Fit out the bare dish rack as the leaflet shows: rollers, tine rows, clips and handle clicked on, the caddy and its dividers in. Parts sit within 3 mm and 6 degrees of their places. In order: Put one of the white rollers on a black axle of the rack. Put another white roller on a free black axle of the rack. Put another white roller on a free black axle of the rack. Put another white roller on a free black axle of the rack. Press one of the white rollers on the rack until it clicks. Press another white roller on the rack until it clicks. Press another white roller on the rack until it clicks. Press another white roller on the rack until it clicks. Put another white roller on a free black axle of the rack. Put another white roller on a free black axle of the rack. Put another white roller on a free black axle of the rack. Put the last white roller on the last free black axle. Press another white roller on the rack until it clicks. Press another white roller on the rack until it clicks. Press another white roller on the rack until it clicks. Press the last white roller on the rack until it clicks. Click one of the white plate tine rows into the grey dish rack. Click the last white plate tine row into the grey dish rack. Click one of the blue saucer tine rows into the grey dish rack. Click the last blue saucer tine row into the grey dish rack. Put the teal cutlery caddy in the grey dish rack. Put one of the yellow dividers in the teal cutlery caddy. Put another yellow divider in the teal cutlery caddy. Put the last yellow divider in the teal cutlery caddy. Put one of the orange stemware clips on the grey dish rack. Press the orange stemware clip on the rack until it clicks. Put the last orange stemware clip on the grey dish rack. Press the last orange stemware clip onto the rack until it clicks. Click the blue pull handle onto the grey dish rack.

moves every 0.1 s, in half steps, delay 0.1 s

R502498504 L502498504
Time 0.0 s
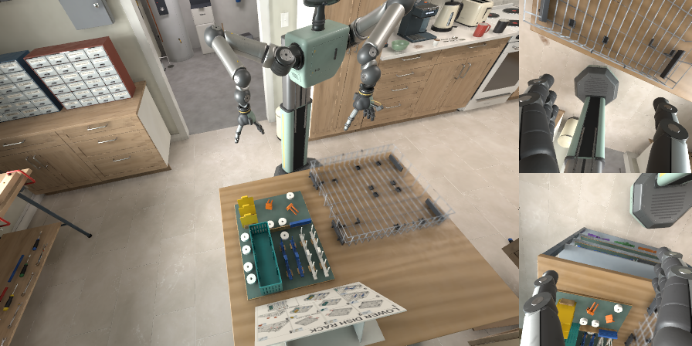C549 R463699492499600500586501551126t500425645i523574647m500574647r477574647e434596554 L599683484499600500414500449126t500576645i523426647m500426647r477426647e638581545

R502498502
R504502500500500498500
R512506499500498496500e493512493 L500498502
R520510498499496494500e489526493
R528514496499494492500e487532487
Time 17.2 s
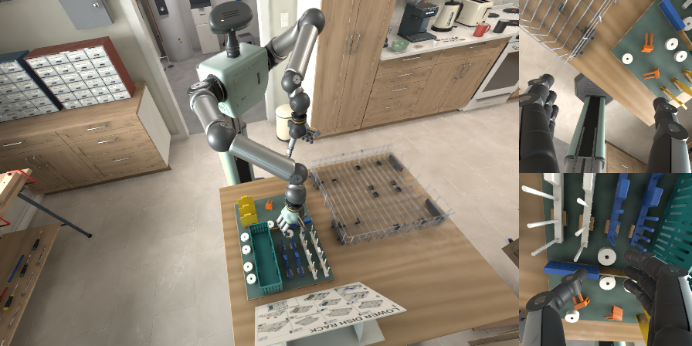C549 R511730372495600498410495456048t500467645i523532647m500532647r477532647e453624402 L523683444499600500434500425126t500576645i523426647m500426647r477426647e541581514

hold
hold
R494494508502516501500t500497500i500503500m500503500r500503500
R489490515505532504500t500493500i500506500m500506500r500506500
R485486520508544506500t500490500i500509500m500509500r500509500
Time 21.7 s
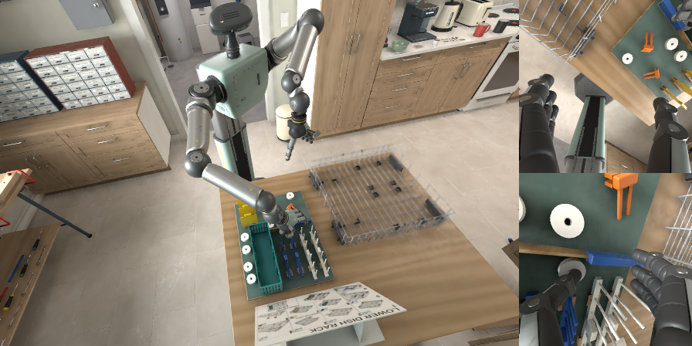C549 R515741378540589524575453546066t500458645i523542647m500542647r477542647e426650397 L523683444499600500434500425126t500576645i523426647m500426647r477426647e540581515

R479504493
R479502493t500493501
R486502498t500491501
R491500501t500490500
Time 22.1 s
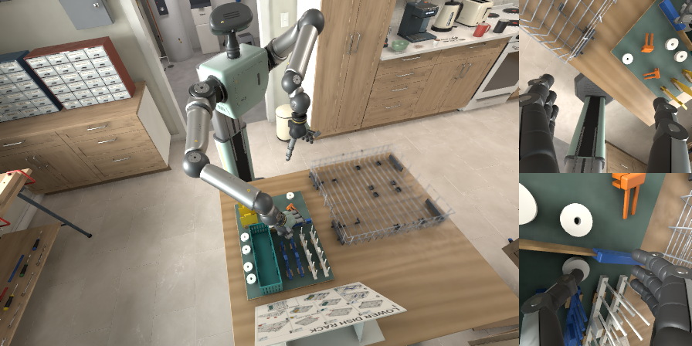C549 R512741376540588524575453546064t500460645i523542647m500542647r477542647e424650397 L523683444499600500434500425126t500576645i523426647m500426647r477426647e540581515

R495486502t500490500
R497470503t500489500
R498458504t500496500
R498458504t500502500
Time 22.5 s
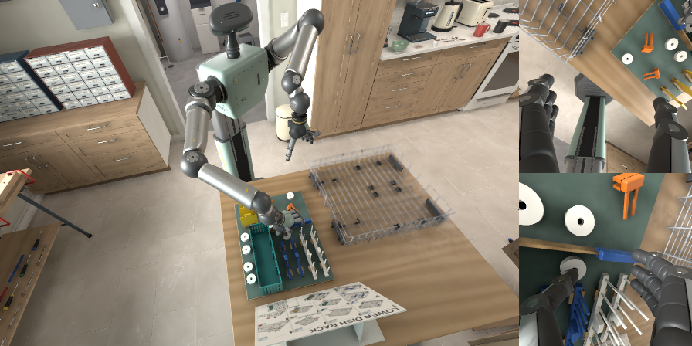C549 R512738376540588525575453546072t500452645i523542647m500542647r477542647e422649397 L523683444499600500434500425126t500576645i523426647m500426647r477426647e540581515

R500472504t500504500
Rt500504500
hold
hold
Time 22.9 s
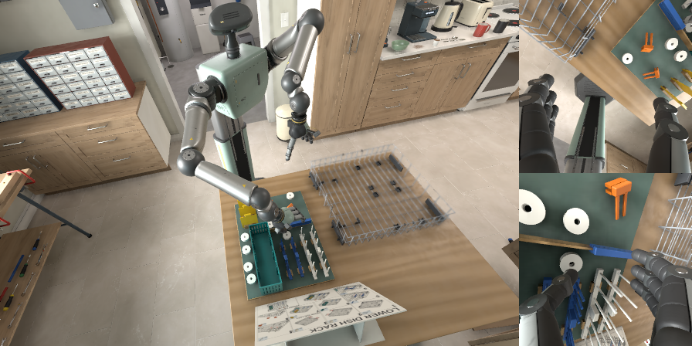C549 R511733376540588524575453546071t500454645i523542647m500542647r477542647e421646396 L523683444499600500434500425126t500576645i523426647m500426647r477426647e541581515

hold
hold
R496480500497506507500t500503500i500497500m500497500r500497500
R493464497494512515500t500506500i500493500m500493500r500493500
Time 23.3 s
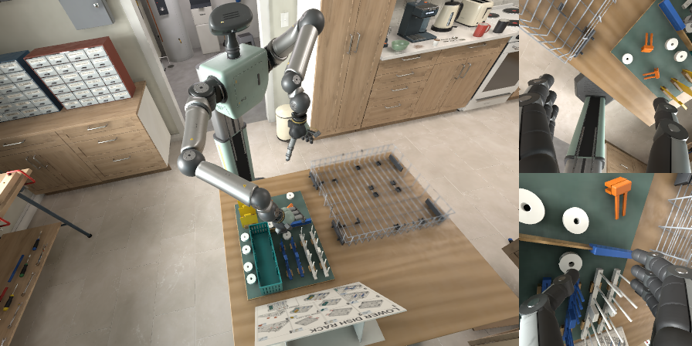C549 R511733376539589524576454546070t500455645i523542647m500542647r477542647e421646396 L523683444499600500434500425126t500576645i523426647m500426647r477426647e541581515

R490460494491516520500t500509500i500490500m500490500r500490500
R488468493491518522500t500506500i500495500m500495500r500495500
R489480491489520526500t500505500i500495500m500495500r500495500
R488494488488522528500t500501500i500499500m500499500r500499500e545480501
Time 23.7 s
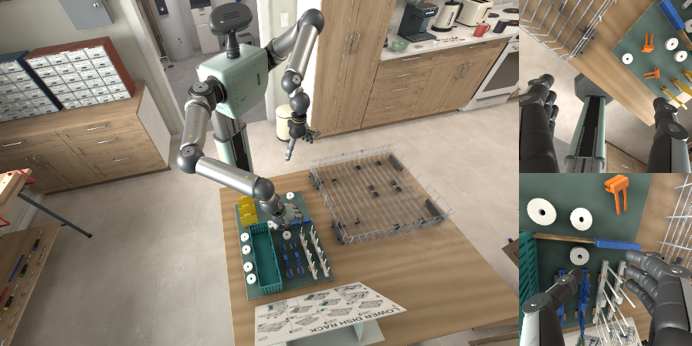C549 R509725374528595514587468538055t500462645i523534647m500534647r477534647e425641396 L523683444499600500434500425126t500576645i523426647m500426647r477426647e541581515

R488504488489522526500t500508499i500495499m500495499r500495499e547478502
R487512490490520524500t500502500i500499500m500499500r500499500e551480502
R488518493491518522500t500503500i500498500m500498500r500498500e552484505
R490520494492516518500i500501500m500501500r500501500e550488506
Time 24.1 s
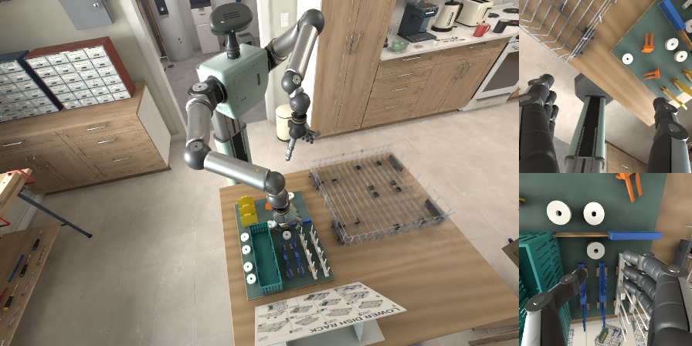C549 R506727370511599504596488525048t500466645i523532647m500532647r477532647e434636396 L523683444499600500434500425126t500576645i523426647m500426647r477426647e541581515

R494512498
R497504501498502504500
hold
hold
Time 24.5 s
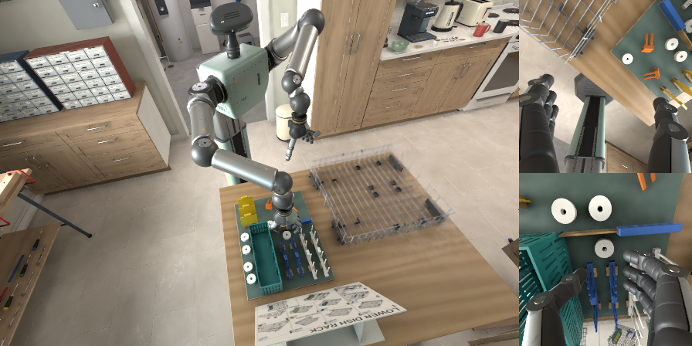C549 R505730369505600501598495520048t500467645i523532647m500532647r477532647e437636397 L523683444499600500434500425126t500576645i523426647m500426647r477426647e540581515

R504522506
R507548505
R505564504
R501566503
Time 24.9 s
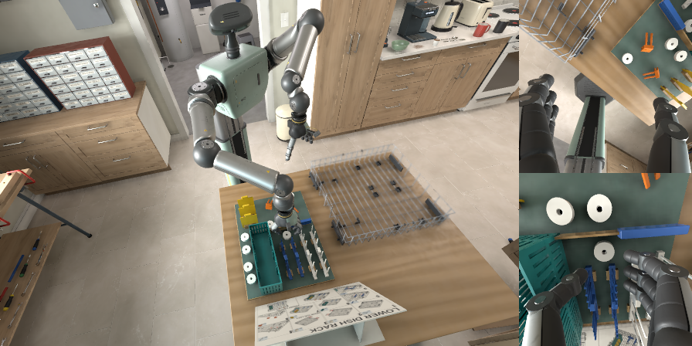C549 R505735370504600501598495520048t500467645i523532647m500532647r477532647e439639397 L523683444499600500434500425126t500576645i523426647m500426647r477426647e540581515

R498558504
R497542503
R498520504
hold
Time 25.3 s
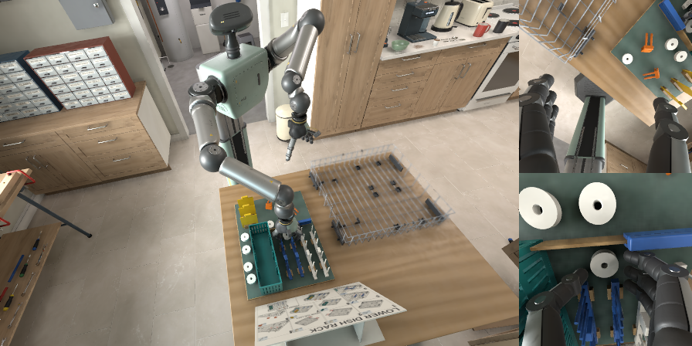C549 R506748369504600501598495520048t500467645i523532647m500532647r477532647e441645399 L523683444499600500434500425126t500576645i523426647m500426647r477426647e540581515

Rt500499500
hold
R498504504t500502500i500498500m500498500r500498500
R498502504t500505500i500495500m500495500r500495500
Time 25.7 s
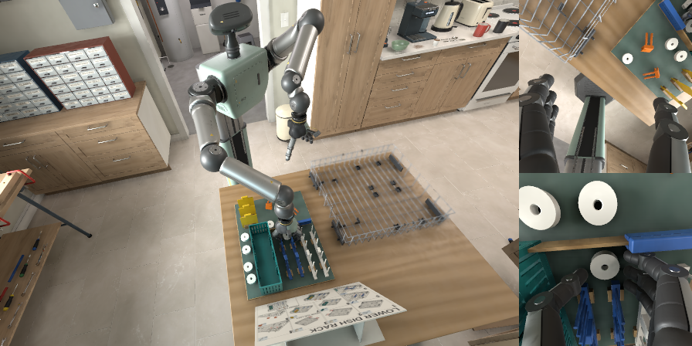C549 R506748369504600501598496520048t500466645i523532647m500532647r477532647e442645399 L523683444499600500434500425126t500576645i523426647m500426647r477426647e540581514

Rt500509500i500491500m500491500r500491500
Rt500511500i500489500m500489500r500489500
R500504504t500505499i500498499m500498499r500498499
Rt500517495i500495498m500495498r500492497
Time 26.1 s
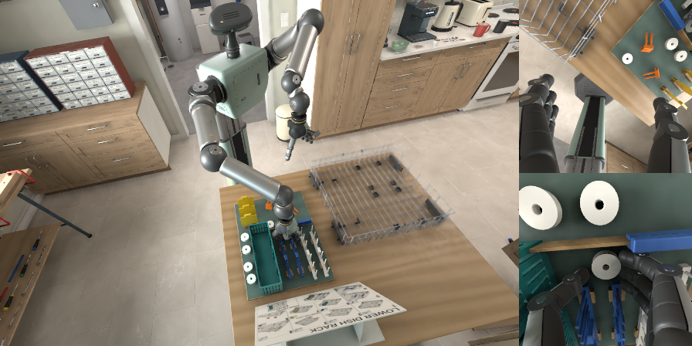C549 R505748369504600501598496520035t500470645i523523647m500523647r477526647e442645399 L522683444499600500434500425126t500576645i523426647m500426647r477426647e540581514

Rt500530488i500489496m500489496r500485495
Rt500538481i500483494m500483494r500479493
Rt500529485i500483494m500483494
Rt500529484i500476491m500475491r500481494
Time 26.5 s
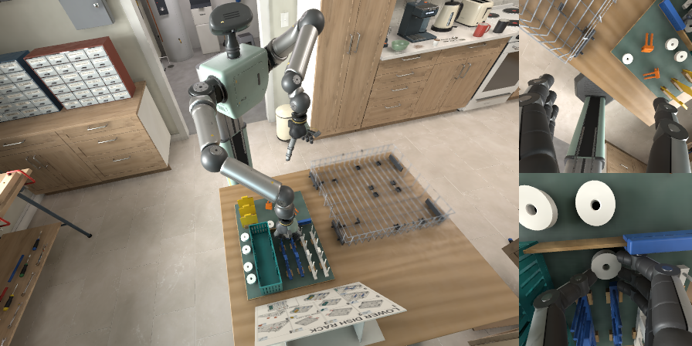C549 R507749370505600501598495520023t500482641i523523645m500523645r477520645e442646399 L523683444499600500434500425126t500576645i523426647m500426647r477426647e541581515

R493496501t500528486i500475491r500483495
R490482502t500527486
R490460502t500526487r500486495
R490432502t500524488i500476491m500475491r500488496
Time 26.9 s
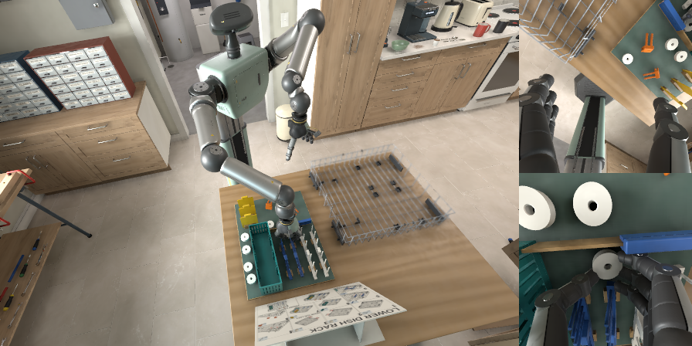C549 R507746370505600501598495521022t500483641i523523646m500523646r477517645e441644398 L523683444499600500434500425126t500576645i523426647m500426647r477426647e540581515

R493410501t500523489m500476491r500492497e489450495
R497396503t500520491i500479493m500479493r500497499e495430496
R500392504t500519492i500481493m500480493r500500501e499420497
R502406505t500517493i500482494m500482494r500501501e501430503
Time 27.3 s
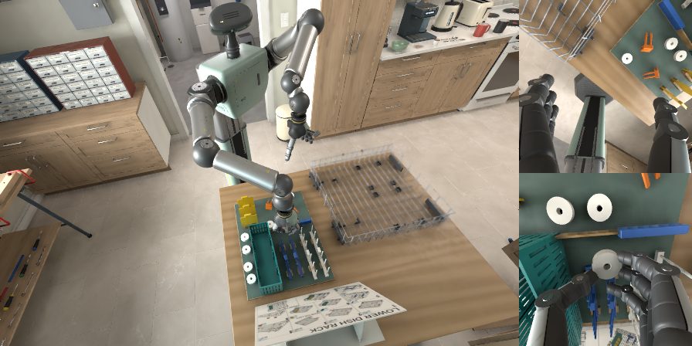C549 R505727369505600501598495520023t500482642i523523646m500523646r477507641e437630397 L522683444500600500434500425126t500576645i523426647m500426647r477426647e540581514

R500428504t500516494i500483495r500502501e508448506
R498458504t500515495i500484495m500484495r500503501e507468505
Rt500514495i500485496e507488503
Rt500514495i500486496m500486496r500503501
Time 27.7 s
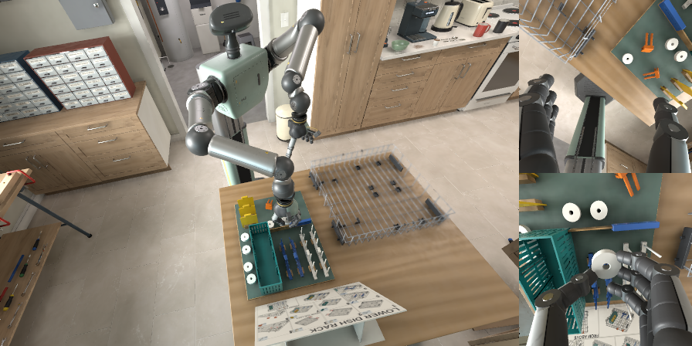C549 R506715370505600501598495520023t500481643i523522646m500522646r477509643e436622397 L523683444499600500434500425126t500576645i523426647m500426647r477426647e540582515

Rt500513495i500488496m500487496
R500498506500502500500t500512495m500488496r500503500 Lt500498500i500502500m500502500r500502500
R498500525506508496500t500512496i500489497m500489497r500502501 Lt500495500i500505500m500505500r500505500
R493500547515516491500t500511496 Lt500492500i500508500m500508500r500508500
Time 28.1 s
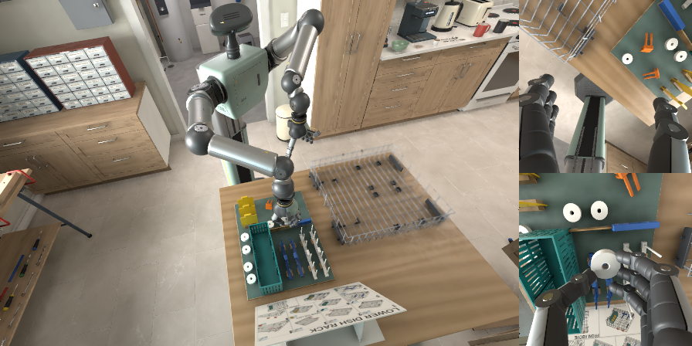C549 R506715370505600501598495519024t500480643i523521646m500521646r477512643e435622397 L523683444499600500434500425126t500574645i523427647m500427647r477427647e540582515

R490500572521524485500t500512495 Lt500490500i500510500m500510500r500510500
R486502590527530481500t500515495i500487496m500486496r500497499 Lt500490500i500510500m500510500r500510500
R484506606533536477500 Lt500491500i500511500m500511500r500511500
R486506616537540474500 Lt500493500i500511500m500511500r500511500
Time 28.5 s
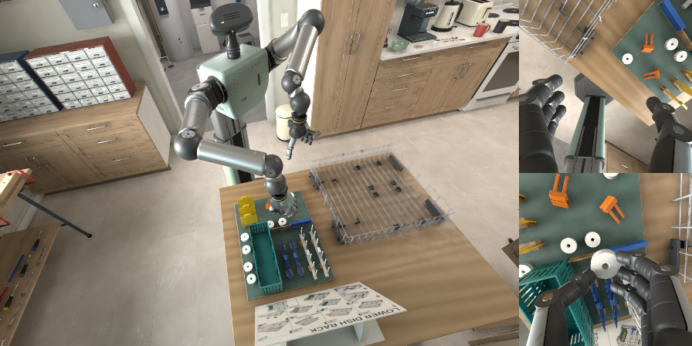C549 R504715384516598514599484501024t500480644i523521646m500521646r477513644e423626396 L523683444499600500434500425109t500565645i523438647m500438647r477438647e540582515

R492508622540544471500t500513495m500488496r500500501 Lt500494500i500511500m500511500r500511500
R500508624543546470500t500512496i500488497r500501501e399538518 L501500503500498500500t500494500i500511500m500511500r500511500
R509510619545546471500t500511497i500489497m500489497r500502501 L507506499499486502500t500493500i500511500m500511500r500511500
R518508612543546470500t500510497i500490497 L513514495497472501500t500492499i500511500m500511500r500511500
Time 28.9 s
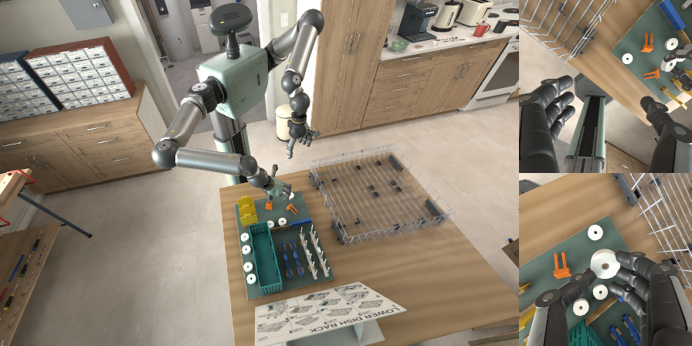C549 R503717413546583532585469458024t500479644i523521646m500521646r477511644e396637399 L523683444499600500436500424086t500556646i523453647m500453647r477453647e541582514

R525508601541544469500t500509497m500490497r500502500 L521522491497458503500t500491499i500512500m500512500r500512500
R529506590540542471500t500509497i500492497m500492497r500502500 L525528487498448506500t500490500i500512500m500512500r500512500
R532506574534536475500t500508498i500492498m500492498r500502501 L528532484495440507500t500490500i500512500m500512500r500512500
R534508564531534478500i500493498r500502501 L529534482496436505500t500490500i500512500m500512500r500512500
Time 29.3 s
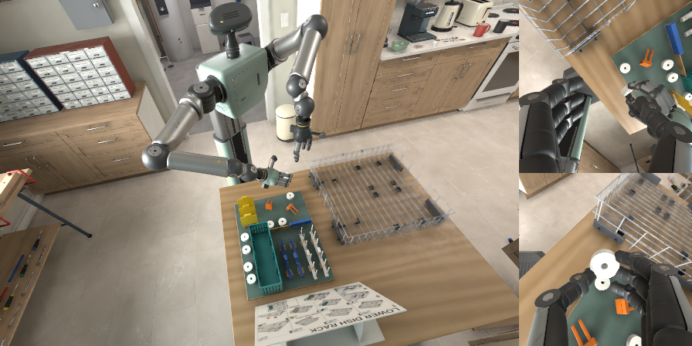C549 R509719433571561535560471426024t500478644i523520646m500520646r477513644e388645403 L527689441496600498465496406062t500547645i523467647m500467647r477467647e547590513

R542508565532536476500 L528530484496436505500t500490500i500512500m500512500r500512500
R548508568534538475500m500493498e537562500 L526526485496438505500t500489500i500506500m500506500r500506500
R551508565534538475500 L525522487496442505500t500489500i500506500m500506500r500506500
R549506559531536478500t500507498i500494498m500494498r500501500 L522520488496448505500t500488500
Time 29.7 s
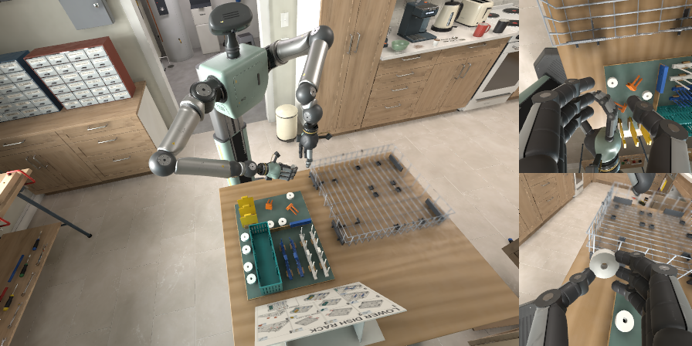C549 R519720446588540526535484407025t500478645i523520646m500520646r477515645e394657403 L533696436494600493512494401040t500536645i523478647m500478647r477478647e553599512

R540508549525530482500 L523518486496446505500t500488500
R529506538519522486500 L526514485496440505500t500496499i500503499m500503499r500503499
R515504521510514491500r500501500 L526510485496440505500t500485495i500509497m500509497r500509497
R504500510 L524508484496440505500t500497500i500500499m500500499r500500499
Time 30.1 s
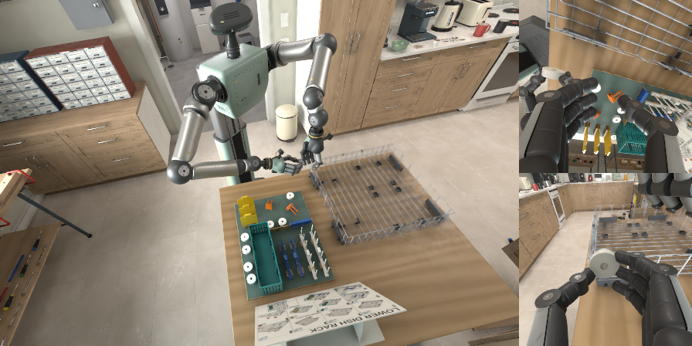C549 R527721455595527515516497401025t500478645i523520646m500520646r477515645e401669406 L538699433494599489548493412026t500525645i523482647m500482647r477482647e556604512

L523504486496444505500t500498500i500499500m500499500r500499500
L521504485496448505500t500491497i500503499m500503499r500503499
Rt500508497r500499500 L523510486496446505500t500501501i500498501m500498501r500498501
L526522485496438505500t500498500i500500501m500500501r500500501e500530489
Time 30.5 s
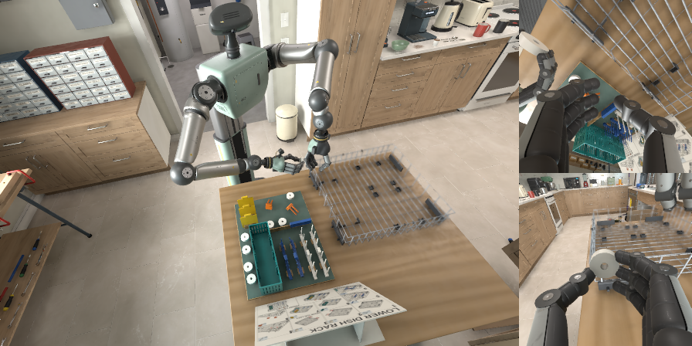C549 R527721455596525512513498401025t500478645i523520646m500520646r477516645e402671407 L544701428497599484583494445014t500517643i523485645m500485645r477485645e558611512

L527544483495436507500t500504502i500496501m500496501r500496501e501542487
Rm500493498 L527562481495436507500
Rt500509497i500493498 L526568485496440505500t500502501
Rr500499500 L522560488497446503500
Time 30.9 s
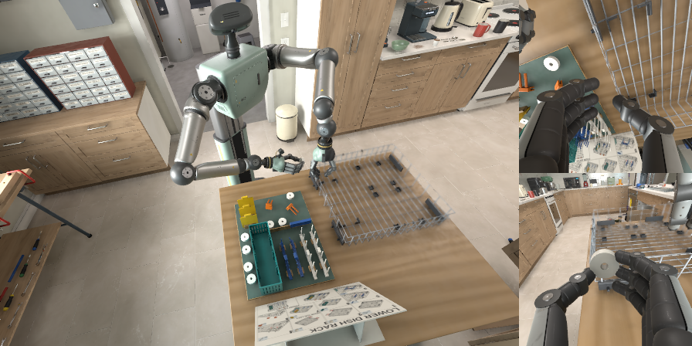C549 R527721455596525512513498401025t500478645i523520646m500520646r477515645e402671407 L550712423500598480599498490020t500520644i523482646m500482646r477482646e558622509

Rm500492498 L515548489497458503500
L511534494497470503500
L507518499497484501500
L501504503500494500500
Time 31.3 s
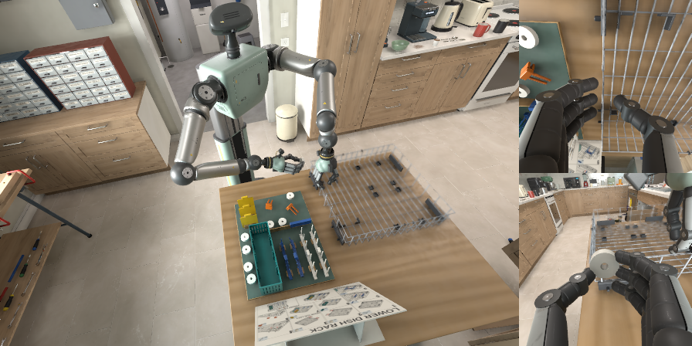C549 R527721455596525512513498401025t500478645i523520646m500520646r477514645e402671407 L554722421503598479598500519021t500520645i523482646m500482646r477482646e557629507

hold
hold
hold
hold
